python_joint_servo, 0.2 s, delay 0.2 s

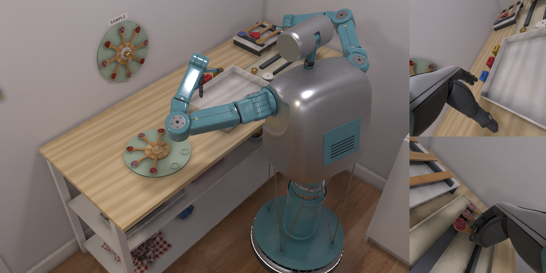R joints 118 36 -123 74 72 -82 112, 648 -383 850, 0 -1 -100, 31 -95 1, 6, tips 15 36 124, 23 55 125, 6 58 125. L joints 65 77 -28 132 79 -83 35, 457 305 972, 0 0 -100, -97 26 0, 96, tips 15 12 123, 21 -106 124, 4 -106 125. Torso joints 187. Base. Camera -912 1007 2120, 64 -34 -68, -49 -87 -2
right.servo_j([2.056, 0.635, -2.147, 1.287, 1.254, -1.425, 1.952])
right.gripper.move(0.006)
right.move_thumb(0.015, 0.036, 0.124)
right.move_index(0.023, 0.055, 0.125)
right.move_middle(0.006, 0.058, 0.125)
left.servo_j([1.139, 1.352, -0.491, 2.311, 1.378, -1.443, 0.609])
left.gripper.move(0.096)
left.move_thumb(0.015, 0.012, 0.123)
left.move_index(0.021, -0.106, 0.124)
left.move_middle(0.004, -0.106, 0.125)
torso.move(0.187)
base.move(0.000, 0.000, 0.000)

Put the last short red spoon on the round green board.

right.servo_j([2.247, 0.808, -2.126, 1.680, 1.180, -1.322, 1.657])
right.gripper.move(0.000)
right.move_thumb(0.016, 0.049, 0.120)
right.move_index(0.022, 0.047, 0.123)
right.move_middle(0.006, 0.052, 0.122)
left.servo_j([1.135, 1.349, -0.495, 2.308, 1.372, -1.440, 0.608])
torso.move(0.188)
